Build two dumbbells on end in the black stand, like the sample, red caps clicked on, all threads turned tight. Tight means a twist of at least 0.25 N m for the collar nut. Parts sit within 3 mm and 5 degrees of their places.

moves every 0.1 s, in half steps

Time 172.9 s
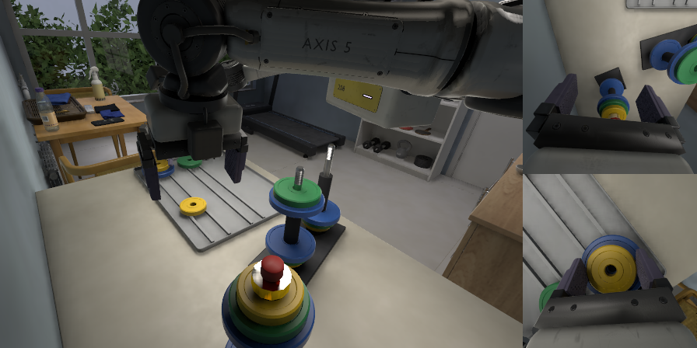C529 R414610459509582444401500484075e473541526 L479546327492599515588500547094e565504317

R500486500
R500466500
R497432500
R499404499500498500500e490442531
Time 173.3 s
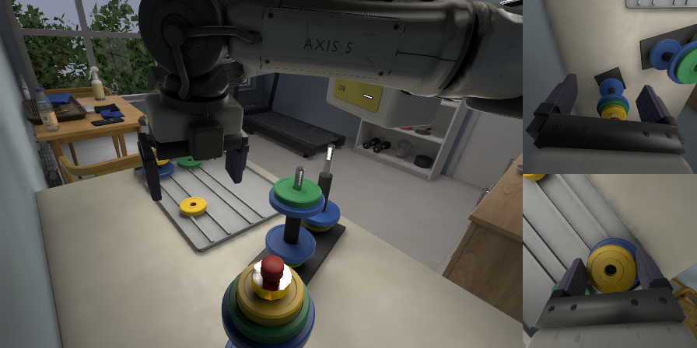C529 R414601459509582444401500483075e472537529 L479546327492599515588500547094e565504317

R510398488500494500500e492436527
R528404474500490500500e493444520
R552414450499484499500e495450507
R570424434499482499500e494452497
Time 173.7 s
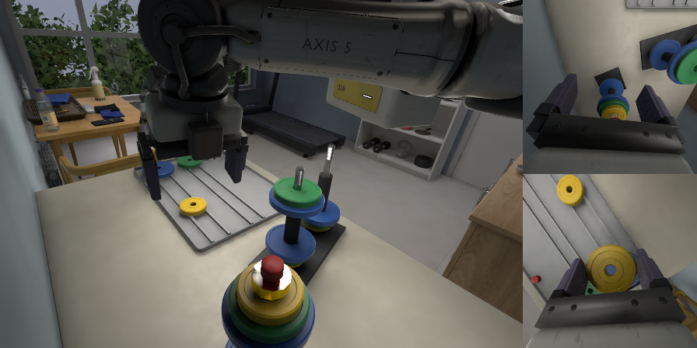C529 R422582451515582445403500475075e471525534 L479546328492599515588500547094e565504317

R581436423500482500500
R587450420500482500500
R592458416500480500500
R590462415500480500500e491474460
